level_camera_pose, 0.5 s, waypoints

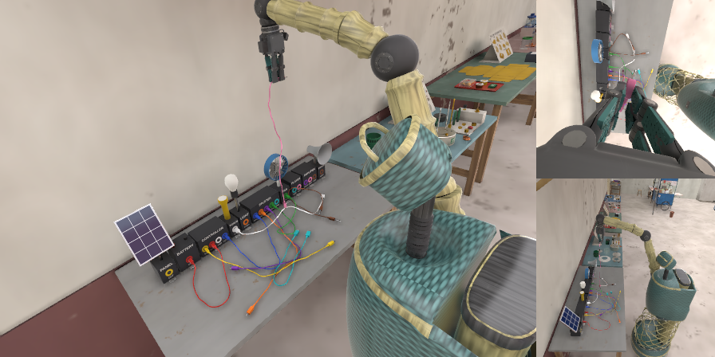R -9 282 1171, 1 100 0, 51 0 -86, 12. Base. Camera 976, -7 52 85, 99 14 0
R498571543501600500551500414012 B500500500

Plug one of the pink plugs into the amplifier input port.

R500571543499600502552503415000
